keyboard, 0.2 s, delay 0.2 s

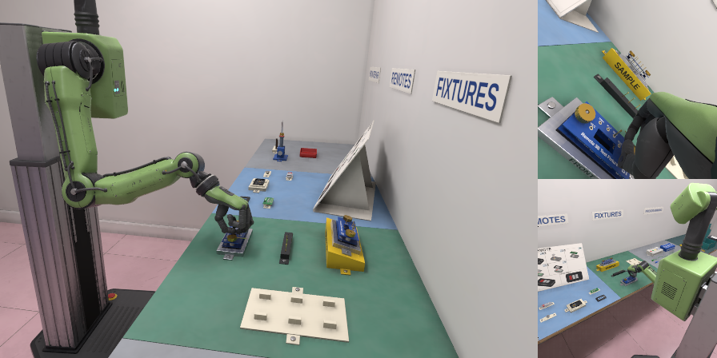R -67 437 839, 12 96 -25, 98 -15 -10, 0, tips 18 39 106, 19 52 108, 6 43 71, -10 40 63. Base. Camera 475, 1 31 95, 100 -4 0

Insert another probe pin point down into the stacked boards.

-
